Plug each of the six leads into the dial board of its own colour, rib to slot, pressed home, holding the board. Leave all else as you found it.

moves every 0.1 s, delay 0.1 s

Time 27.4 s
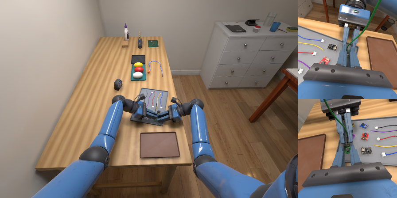C546 R513672378414551500500500600020e555644298 L510667379585553500500500400011e451627300

L500501499501500500500
L500503500
L500504500
L500506500
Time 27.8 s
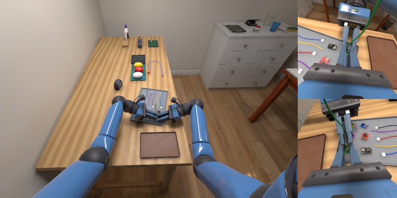C546 R513672378414551500500500600020e555644298 L510668378585553500500501400011e451628299

L500510499
L500510499
hold
R500500501500499500500 L500505500
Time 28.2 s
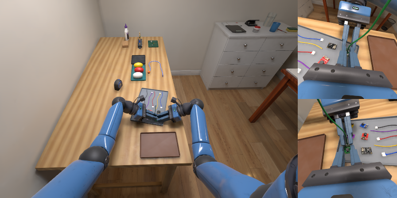C546 R513672378414551500501500600020e555644299 L510670379585552501500501400011e451627300

L500502500
L500501500
R500500500
L500501499500501500500
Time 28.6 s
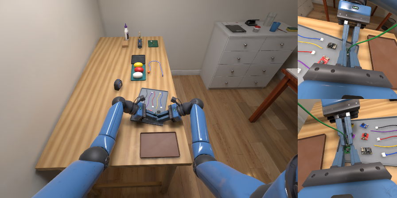C546 R513672378414551499499500600020e555644299 L510670379585553500500501400011e451627300

hold
hold
hold
hold
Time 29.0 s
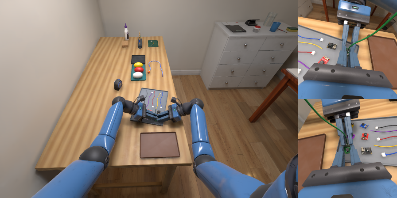C546 R513672378414551500500500600020e555644298 L510670378585553500499501400011e451627300

L500501500
hold
L500501500500500500510
L500501500500500500505
hold
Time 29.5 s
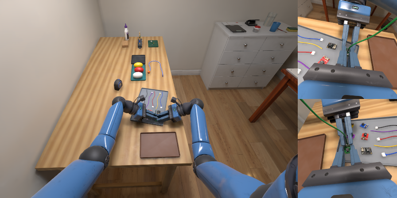C546 R513672378414551500500500600020e555644298 L510670378585553500499501400011e451627300

hold
hold
L500497500500499498500
L499493500500499495492
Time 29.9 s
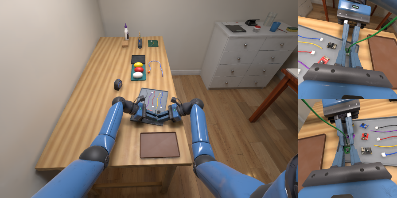C546 R513672378414551500500500600020e555644298 L510670378585553500499501400016e451627300

L499494500499499496500
L499496500
L500502500
L500511500500500500497
